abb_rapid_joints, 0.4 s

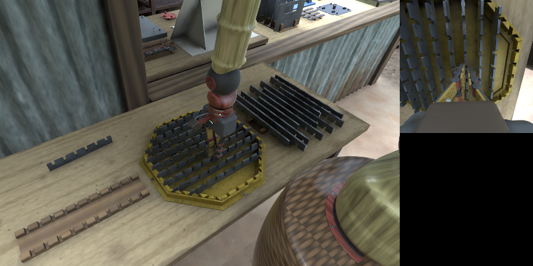R joints -5 27 35 110 0 8 90, 454 41 41, 0 0 -100, -100 -9 0, 6. Torso joints 385. Base. Camera 13 376 662, 61 -38 -69, -50 -86 3
MoveAbsJ [-5.4,27.3,34.6,109.8,0.4,7.9,89.9], vmax, fine, tool0;
g_MoveTo 5.6;
Set_torso [384.6];
Set_base [0.0,0.0,0.0];

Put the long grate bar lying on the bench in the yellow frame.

MoveAbsJ [-5.2,27.5,34.6,109.6,0.3,8.0,89.7], vmax, fine, tool0;
g_MoveTo 18.0;
Set_base [0.2,0.0,0.0];
